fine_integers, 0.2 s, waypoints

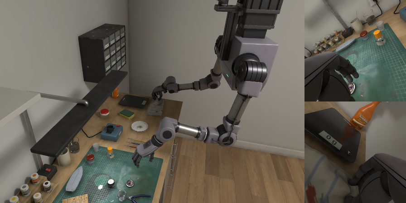R 436 -492 16, -2 -14 -99, 92 -39 4, 19, tips 15 30 124, 22 65 125, 5 65 125, -12 60 122, -31 62 109. L 500 299 103, 0 0 -100, -98 -18 0, 55, tips 15 -11 124, 24 -82 125, 5 -82 126, -14 -82 122, -36 -83 109. Base. Camera 461 1143 960, 1 -86 -51, -100 -3 4
43604,-49187,1571,25274,16709,-1447,1950,1531,3041,12364,2207,6476,12453,500,6506,12519,-1194,6018,12159,-3113,6166,10947,49986,29926,10311,-24082,20163,-59,5539,1470,-1137,12442,2364,-8161,12523,500,-8191,12559,-1391,-8201,12179,-3554,-8263,10908,0,0,0

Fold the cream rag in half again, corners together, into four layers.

43387,-49152,1159,25134,16604,-1322,2146,1544,2912,12407,2221,6501,12454,500,6552,12528,-1208,5974,12159,-3113,6066,10947,49924,29929,10286,-24082,20162,-51,5535,1476,-1202,12439,2368,-8096,12523,500,-8200,12557,-1399,-8134,12180,-3568,-8276,10906,-14,-21,-1
